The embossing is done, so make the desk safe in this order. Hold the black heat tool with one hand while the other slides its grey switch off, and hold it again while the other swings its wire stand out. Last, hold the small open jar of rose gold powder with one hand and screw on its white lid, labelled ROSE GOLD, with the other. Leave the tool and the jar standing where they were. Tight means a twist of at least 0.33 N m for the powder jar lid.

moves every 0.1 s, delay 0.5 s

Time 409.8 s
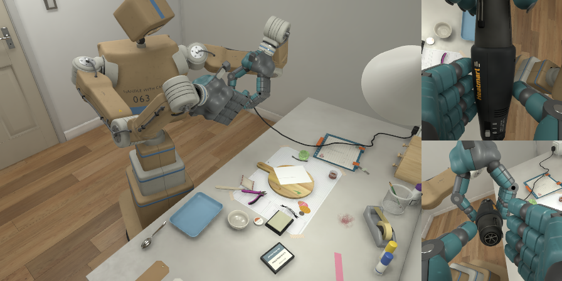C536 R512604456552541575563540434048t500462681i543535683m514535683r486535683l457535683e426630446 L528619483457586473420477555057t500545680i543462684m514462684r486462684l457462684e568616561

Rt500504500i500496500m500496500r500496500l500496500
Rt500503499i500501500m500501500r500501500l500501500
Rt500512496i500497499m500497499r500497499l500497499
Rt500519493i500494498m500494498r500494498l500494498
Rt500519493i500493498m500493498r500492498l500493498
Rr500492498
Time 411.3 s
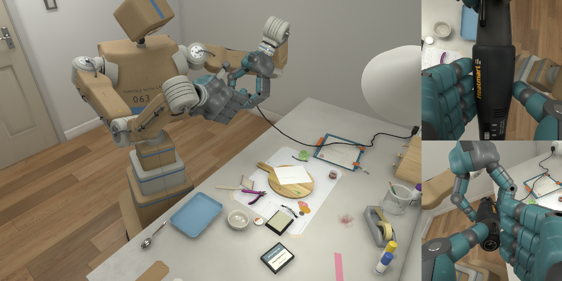C536 R512604456552541575563540434019t500481676i543525682m514525682r486525682l457525682e426629446 L528619484457587474420477556057t500545680i543462684m514462684r486462684l457462684e568617560

Rr500506501
Rt500494501r500502500
Rt500498500
hold
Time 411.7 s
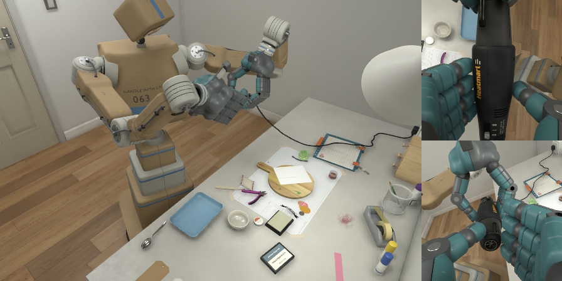C536 R512604456552542575563540434029t500474678i543529683m514529683r486529683l457529683e427629446 L528619483457587474420477556057t500545680i543462684m514462684r486462684l457462684e568617560

hold
R497500501501500499500
R496501501502501499500
R496503501503502498500
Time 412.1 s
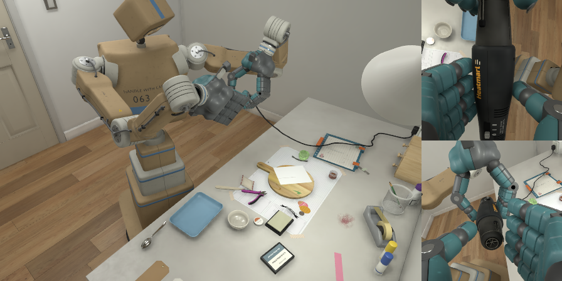C536 R512604457552542575563540434048t500462680i543535683m514535683r486535683l457535683e427629446 L528619483457586473420477555057t500545680i543462684m514462684r486462684l457462684e568616561

R496503501503502498500
R496503502503501499500
R496502502502500499500
R497501501501500499500
hold
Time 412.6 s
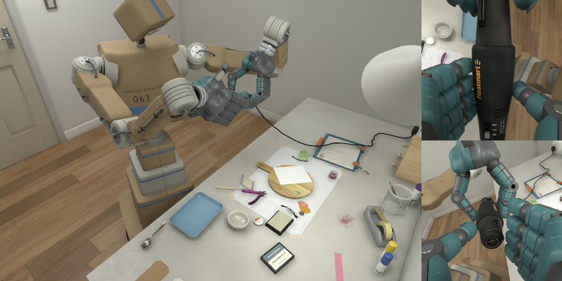C536 R512604457553540575563541434048t500462680i543535683m514535683r486535683l457535683e426631446 L528619483457586473420477555057t500545680i543462684m514462684r486462684l457462684e568616561

R498498501
hold
Rt500503500i500497500m500497500r500497500l500497500
Rt500505500i500495500m500495500r500495500l500495500
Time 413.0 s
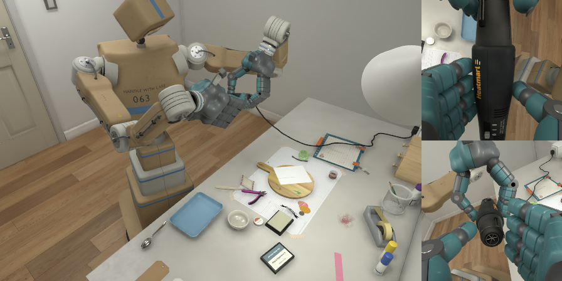C536 R511606457555536576563542435048t500462680i543535683m514535683r486535683l457535683e424636447 L528619483457586473420477555057t500545680i543462684m514462684r486462684l457462684e568616561

hold
Rt500501500i500501500m500501500r500501500l500501500
Rt500506499i500499500m500499500r500499500l500499500
Rt500513496i500495499m500495499r500495499l500495499
Rt500523492i500489497m500489497r500489497l500489497
Rt500520493
Rt500516495i500492498m500492498r500491498l500492498
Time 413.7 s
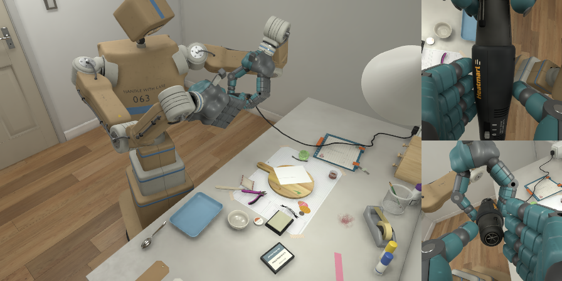C536 R511606457555536576563542435041t500465680i543531683m514531683r486531683l457531683e424636447 L528619483457586473420477555057t500545680i543462684m514462684r486462684l457462684e568616561

Rt500510497i500494499m500494499r500494499l500494499
Rt500504500i500496500m500496500r500496500l500496500
Rt500501501i500498500m500498500r500498500l500498500
Rt500499501i500499500m500499500r500499500l500499500
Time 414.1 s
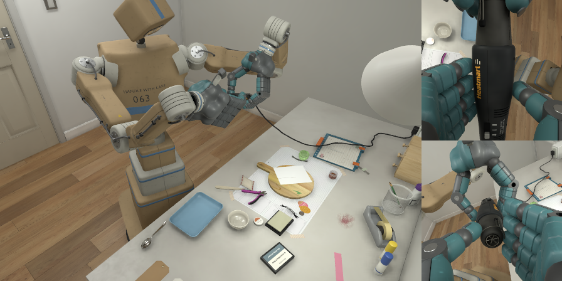C536 R511606457555536576563542435032t500472678i543529683m514529683r486529683l457529683e424636447 L528619483457586473420477555057t500545680i543462684m514462684r486462684l457462684e568616561

hold
Ri500499500m500499500r500499500l500499500
Rt500501499i500501500m500501500r500501500l500501500
Rt500500499
Rt500499499i500502500m500502500r500502500l500502500
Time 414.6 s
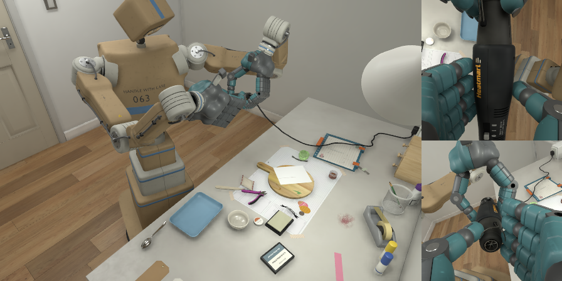C536 R511606457555536576563542434029t500473679i543527683m514527683r486527683l457527683e424636447 L527619483457586474420477556057t500545680i543462684m514462684r486462684l457462684e568617560

Rt500498500i500502500m500502500r500502500l500502500
Rt500493500i500505500m500505500r500506500l500505500
Rt500489501i500507500m500507500r500509500l500507500
Rt500489501r500509500
Rt500493501r500504500
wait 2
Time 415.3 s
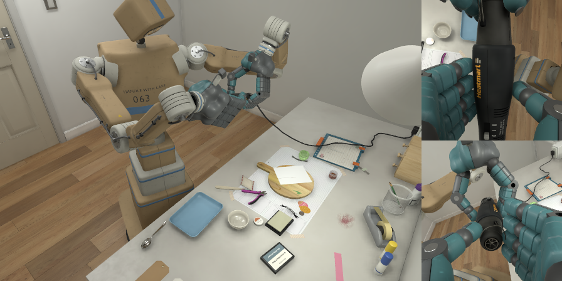C536 R511606457555536576563542435034t500471679i543530683m514530683r486530683l457530683e424636447 L528619483457586474420477556057t500545680i543462684m514462684r486462684l457462684e568617560

hold
hold
R496500499501501499500
R494501496502501499500
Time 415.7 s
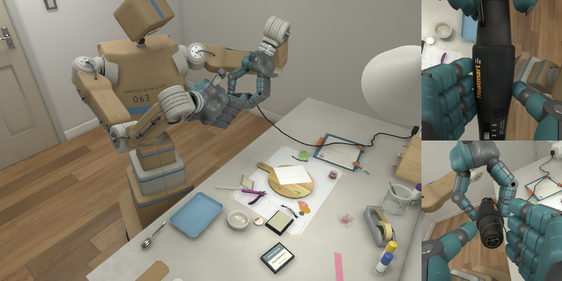C536 R511606457555536576563542435050t500461680i543537683m514537683r486537683l457537683e424636447 L528619483457586473420477555057t500545680i543462684m514462684r486462684l457462684e568616561

R494503494503501499500
R496503493503501498500
R499502495
R502499497500500500500
R504496498
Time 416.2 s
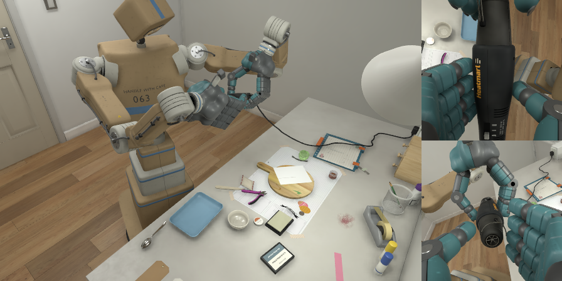C536 R510607456556535575562542434051t500460680i543537683m514537683r486537683l457537683e424637447 L528619483457586473420477555057t500545680i543462684m514462684r486462684l457462684e568616561

R506495498
R506494497
R507493497
R506493497
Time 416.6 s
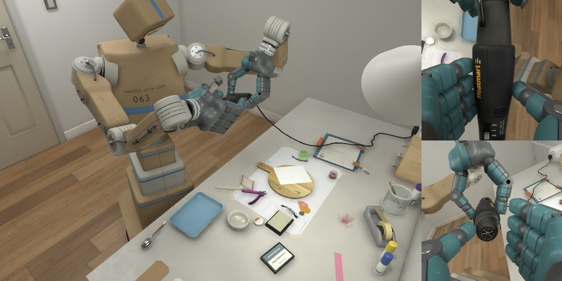C536 R510608453557531576563544435051t500460680i543537683m514537683r486537683l457537683e422639446 L528619483457586473420477555057t500545680i543462684m514462684r486462684l457462684e568616561

R504493499
R501495500
hold
Rt500501500
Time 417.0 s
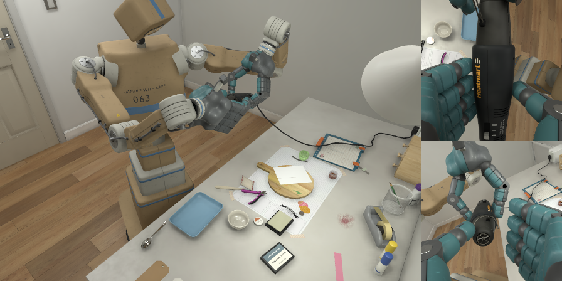C536 R513607452556532576563544435053t500459680i543537683m514537683r486537683l457537683e423635445 L528619483457586473420477555057t500545680i543462684m514462684r486462684l457462684e568616561

R498498501
R499498501
R502497500t500502501
R504496500
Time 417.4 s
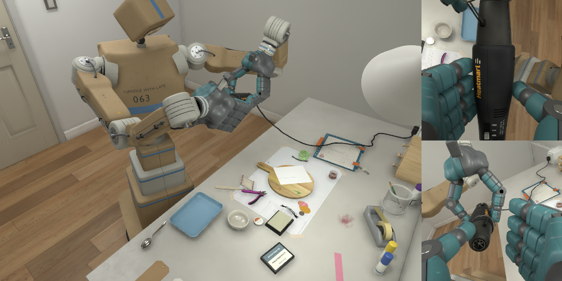C536 R515605451557532576563544435053t500459680i543537683m514537683r486537683l457537683e425631445 L528619483457586473420477555057t500545680i543462684m514462684r486462684l457462684e568616561

R507497500
R509499500499500500500
R510500501
R510501502
R510503502t500499499
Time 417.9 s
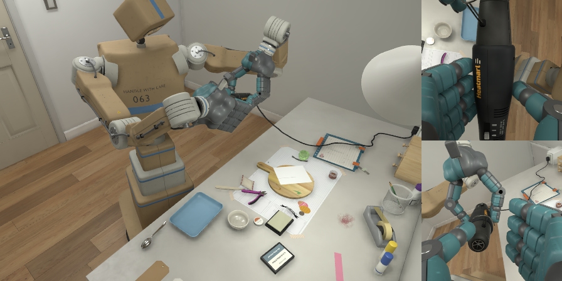C536 R516605451557532576562544435052t500459680i543537683m514537683r486537683l457537683e425630445 L528619483457586473420477555057t500545680i543462684m514462684r486462684l457462684e568616561

R509503503
R508502505
R506501506
R504500507t500499500
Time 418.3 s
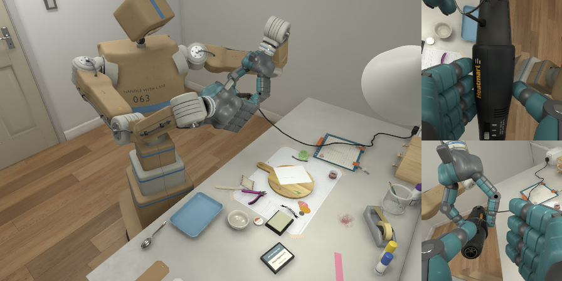C536 R520605450556532576563543435051t500461681i543537683m514537683r486537683l457537683e428626446 L528619483457586473420477555057t500545680i543462684m514462684r486462684l457462684e568616561

R503500507
R502500506
R501501506
Rt500501500
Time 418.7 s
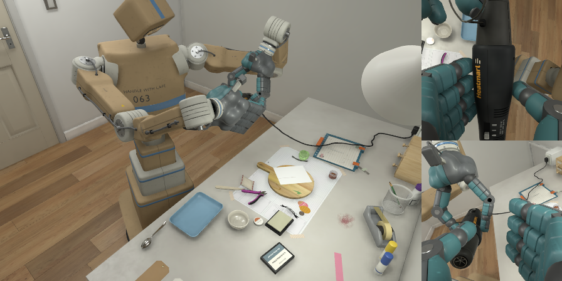C536 R525607451556532576563543435051t500460680i543537683m514537683r486537683l457537683e430624447 L528619483457586473420477555057t500545680i543462684m514462684r486462684l457462684e568616561

L498496500
hold
R498498502
R496495497
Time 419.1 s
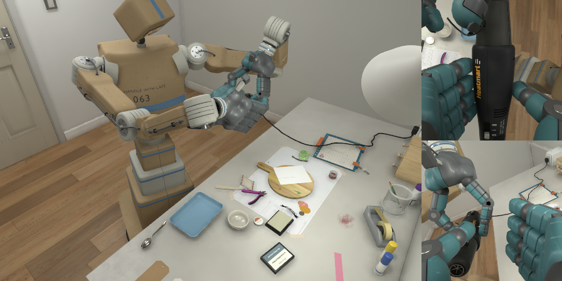C536 R528607453556532576563543435053t500459680i543537683m514537683r486537683l457537683e432624448 L528619483457586474420477555057t500545680i543462684m514462684r486462684l457462684e568616561

R494492491
R490489483
R486487479
R486487481
R489490486
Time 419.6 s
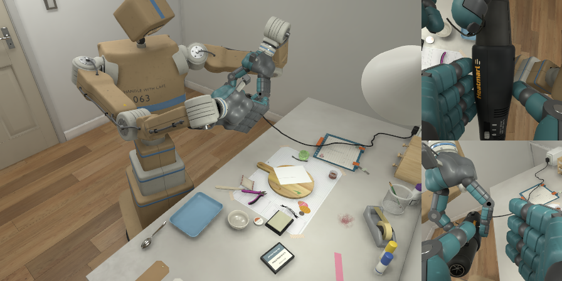C536 R528607453556532576563544436052t500459680i543537683m514537683r486537683l457537683e432624449 L528619483457586473420477555057t500545680i543462684m514462684r486462684l457462684e568616562

R493493494
hold
hold
hold
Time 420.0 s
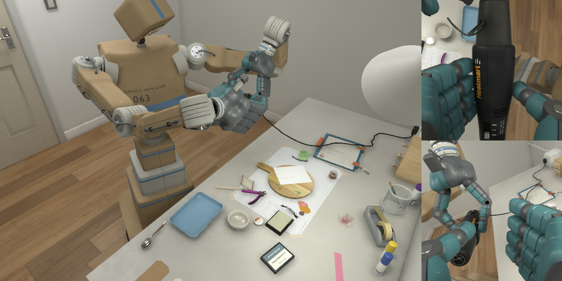C536 R525604446556532576563543435052t500460680i543537683m514537683r486537683l457537683e430618445 L528619483457586473420477555057t500545680i543462684m514462684r486462684l457462684e568616561

R495498498t500503500i500497500m500497500r500497500l500497500
R491496494i500499500m500499500r500499500l500499500
R487494489501500500500t500512497i500495499m500495499r500495499l500495499 L499497501
R483493485502500499500t500501500i500499500m500499500r500499500l500499500 L501495500500499500500
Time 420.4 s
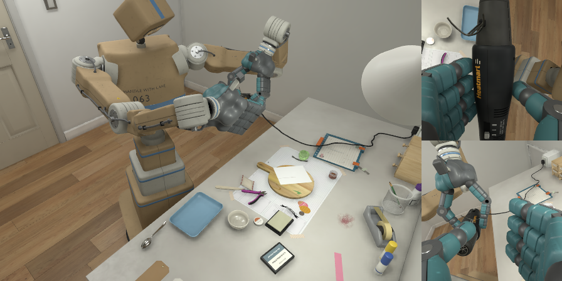C536 R522601442557532576563543435052t500460680i543537683m514537683r486537683l457537683e428614443 L528619483457586473420477555057t500545680i543462684m514462684r486462684l457462684e568616561

R481496483505500498500t500509498i500495499m500495499r500495499l500495499 L506490498499497500500
R480501484508500497500t500498501i500499500m500499500r500499500l500499500 L511484496498495500500
R481506488512501496500 L518477495497491500500
R483510491514501495500i500501501m500501501r500501501l500501501 L524470493496488500500
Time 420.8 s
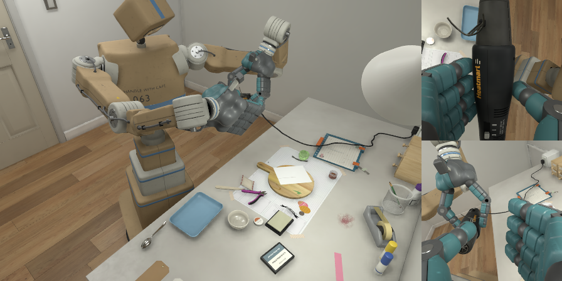C536 R521601440557532576562543435049t500461680i543536683m514536683r486536683l457536683e428613443 L528619483457586473420477555057t500545680i543462684m514462684r486462684l457462684e568616561

R484512492515501494500 L529464492495487500500
R484512493516501494500 L532460493494486500500
R484513493516501494500 L533459495494485500500
R484512493516501494500 L533458497493484500500
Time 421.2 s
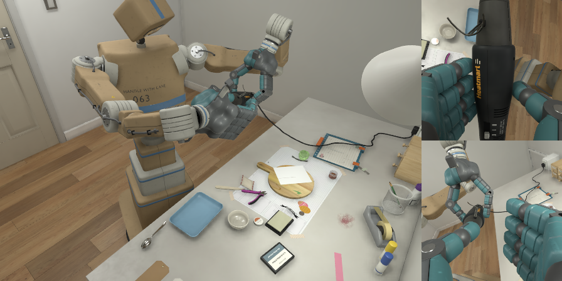C536 R515600433557525578564546438040t500467679i543532683m514532683r486532683l457532683e424611440 L531615482458586470418478552057t500545680i543462684m514462684r486462684l457462684e568614562

R484512493516501494500 L533459498493484500500
R484512493516501494500 L533459500493484500500
R484512493515500494500 L533460502493484500500
R484512494515500494500 L533460504493484499500
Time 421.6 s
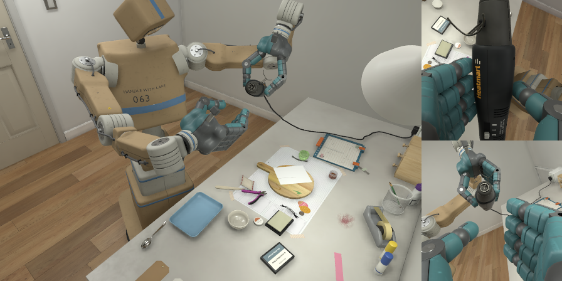C536 R509605428560503580567554448043t500464680i543533684m514533684r486533684l457533684e418624438 L544601478464583457409480537057t500545680i543462684m514462684r486462684l457462684e569605564

R484512494516501494500 L534461506493484499500
R484512494516501494500 L534464507493484499500
R484512493516501494500 L536466509493484499500
R485511494515501495500 L538468510494485499500
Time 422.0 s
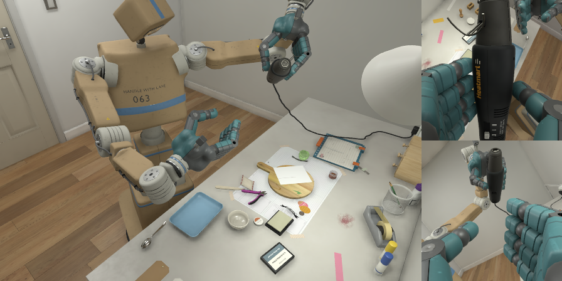C536 R503610424560479577571558460044t500464680i543533684m514533684r486533684l457533684e413636440 L559584476475578442403482517057t500545680i543462684m514462684r486462684l457462684e568597566

R486510495513500495500 L540471512494485499500
R488508496511500495500 L540474513494486499500
R491505498509500497500 L542478516495487499500
R494502500506500498500 L542482517496487499500
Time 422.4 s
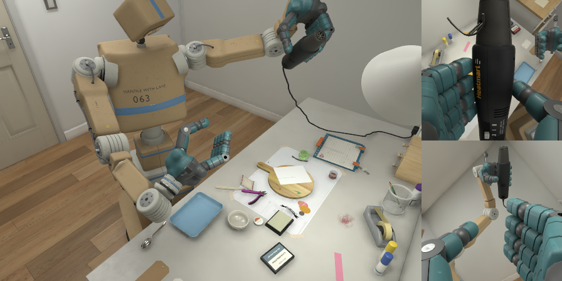C536 R497616420558456569576559473044t500464680i543533684m514533684r486533684l457533684e410647443 L575568478490571431402482496057t500545680i543462684m514462684r486462684l457462684e567590566

R496499501 L541487518497487498500
L540490520499488498500
L539493523500489498500
L537495524501489498500
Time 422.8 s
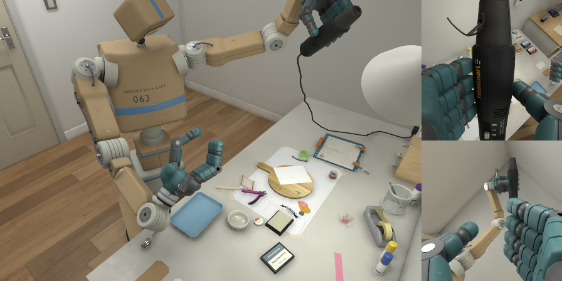C536 R492621416555439558580558485044t500464680i543533684m514533684r486533684l457533684e408654447 L594556483506565424405481477057t500545680i543462684m514462684r486462684l457462684e566585565

R497498502 L536497526502488497500
L534498529502488497500
L532500532504488498500
L530501536505488498500
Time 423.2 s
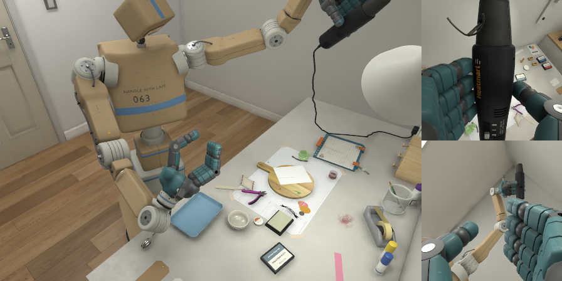C536 R491622416554435554581557488044t500464680i543533684m514533684r486533684l457533684e407656448 L613551491519562424410481461057t500545680i543462684m514462684r486462684l457462684e565581564

L526503537507488498500
L524505539508488498500
L520508539509489499500
L518512539510489500500
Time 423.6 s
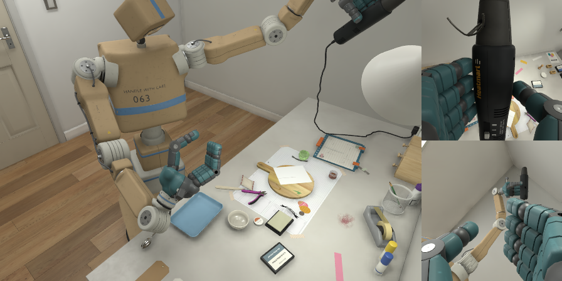C536 R491622415554435554581557488044t500464680i543533684m514533684r486533684l457533684e407656448 L630551502532563429417483447057t500545680i543462684m514462684r486462684l457462684e564577563

L515517535512491501500
L512522530512492502500
L509528523513494503500
L508533517513497503500
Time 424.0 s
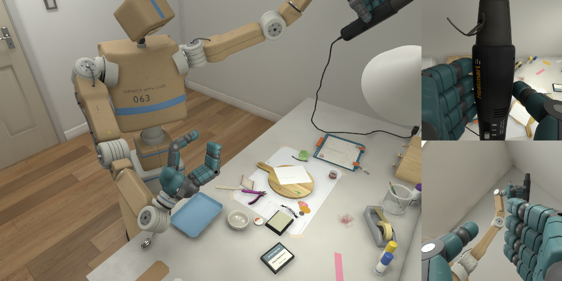C536 R491622416554435554581557488044t500464680i543533684m514533684r486533684l457533684e407656448 L644554518543569442426490433057t500545680i543462684m514462684r486462684l457462684e562572563

L505538509512499503500
L503543503511501504500
L502545498510503504500
L499546494509504504500
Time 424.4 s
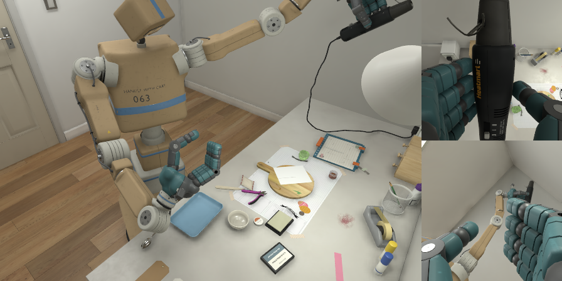C536 R491622416554436554581557488044t500464680i543533684m514533684r486533684l457533684e407656448 L652562533548578459436499423057t500545680i543462684m514462684r486462684l457462684e561569563

L495547492508505505500
L493547491506506506500
L490546490505507506500
L487546490504508506500
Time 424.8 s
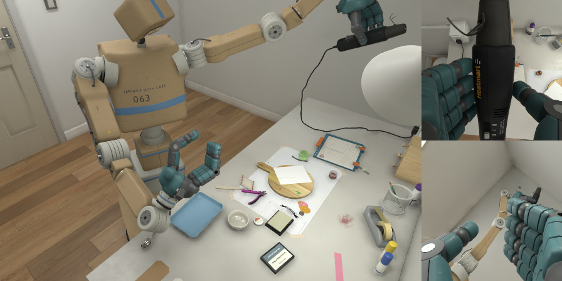C536 R491622416554436554581557488044t500464680i543533684m514533684r486533684l457533684e407656448 L656580538544586475437509423057t500545680i543462684m514462684r486462684l457462684e563575563

L484544491504509506500
L482543492504509506500
L479541491503509506500
L476540491503509506500
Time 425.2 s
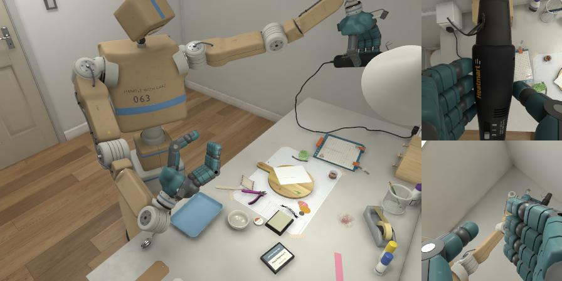C536 R491622415554436554581557488044t500464680i543533684m514533684r486533684l457533684e407656448 L656601534536592483431514429057t500545680i543462684m514462684r486462684l457462684e567587564

L473539490503510506500
L472537490503510505500
L470535489503511504500
L469534488502512504500
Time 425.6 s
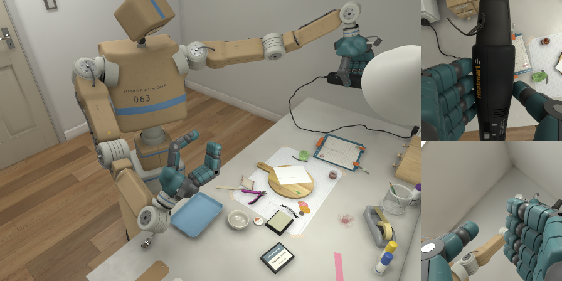C536 R491622416554436554581557488044t500464680i543533684m514533684r486533684l457533684e407656448 L651621530526596486421512440057t500545680i543462684m514462684r486462684l457462684e568599570

L468532488501512504500
L467531488501512503500
L467529487501512502500
L466530487500513502500
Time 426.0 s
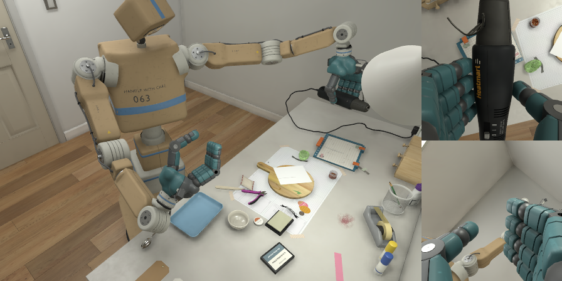C536 R491622416554436554581557488044t500464680i543533684m514533684r486533684l457533684e407656448 L641640525516598489413509452057t500545680i543462684m514462684r486462684l457462684e568607577

L467530487499513502500
L468529488499513501500
L467528488499513501500
L466529488498513501500
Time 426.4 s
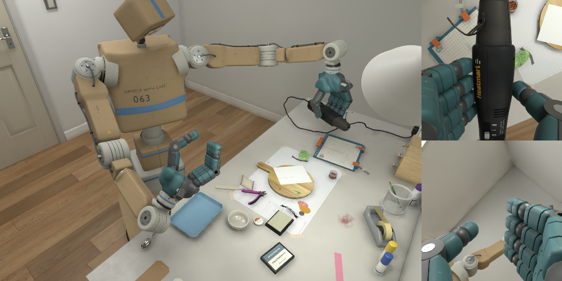C536 R491622416554436554581557488044t500464680i543533684m514533684r486533684l457533684e407656448 L628656519509599490405506468057t500545680i543462684m514462684r486462684l457462684e566614584

L467527489497513501500
L468525490497512501500
L473519492497510501500
L478514494497508501500
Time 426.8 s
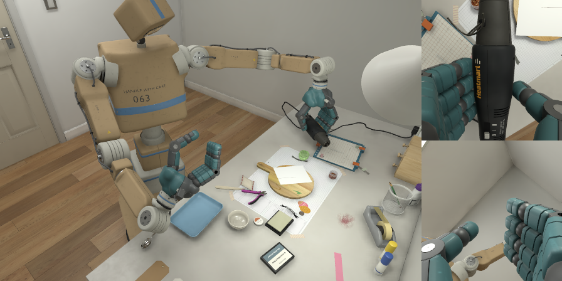C536 R491622416554435554581557488044t500464680i543533684m514533684r486533684l457533684e407656448 L615670513506599490401504487057t500545680i543462684m514462684r486462684l457462684e565620588

L485508497497506500500
L491503499
L496499500499501500500
hold
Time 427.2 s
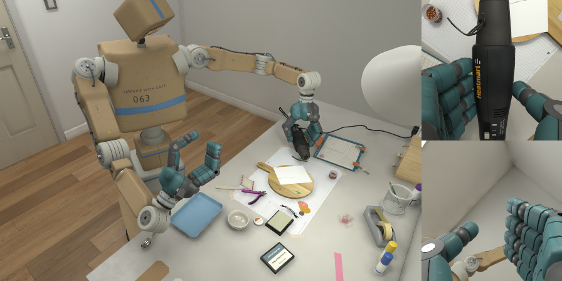C536 R491622416554435554581557488044t500464680i543533684m514533684r486533684l457533684e407656448 L601684507503599486400504506057t500545680i543462684m514462684r486462684l457462684e563628591

hold
hold
hold
hold
